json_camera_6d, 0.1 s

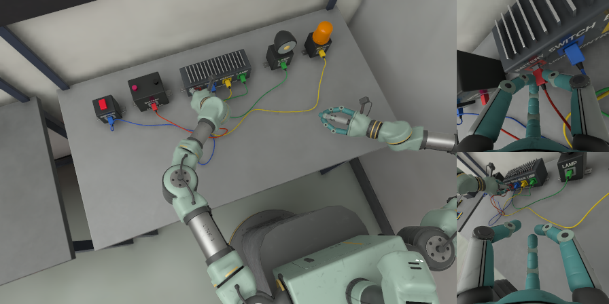R 340 -125 1061, -79 -32 52, 55 0 84, 20, tips 0 -31 147, 10 6 146, -10 5 146. L -125 -216 1166, -36 -37 86, 92 -31 26, 8, tips 0 26 145, 4 -1 147, -6 -1 147. Base. Camera 1129, 2 -25 -97
{"right": {"position": [0.340, -0.125, 1.061], "rotation": [0.267, -0.948, -0.174, 0.548, 0.000, 0.837], "gripper": 0.020, "thumb": [0.000, -0.031, 0.147], "index": [0.010, 0.006, 0.146], "middle": [-0.010, 0.005, 0.146]}, "left": {"position": [-0.125, -0.216, 1.166], "rotation": [-0.167, -0.877, -0.450, 0.916, -0.307, 0.258], "gripper": 0.008, "thumb": [0.000, 0.026, 0.145], "index": [0.004, -0.001, 0.147], "middle": [-0.006, -0.001, 0.147]}, "base": [0.000, 0.000, 0.000]}

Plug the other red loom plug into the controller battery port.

{"right": {"position": [0.340, -0.125, 1.061], "rotation": [0.267, -0.948, -0.174, 0.547, 0.000, 0.837], "gripper": 0.020, "thumb": [0.000, -0.031, 0.147], "index": [0.010, 0.006, 0.146], "middle": [-0.010, 0.006, 0.146]}, "left": {"position": [-0.128, -0.223, 1.169], "rotation": [-0.167, -0.876, -0.453, 0.916, -0.307, 0.256], "gripper": 0.027, "thumb": [0.000, 0.002, 0.135], "index": [-0.027, 0.016, 0.118], "middle": [0.027, 0.016, 0.118]}, "base": [0.000, 0.000, 0.000]}
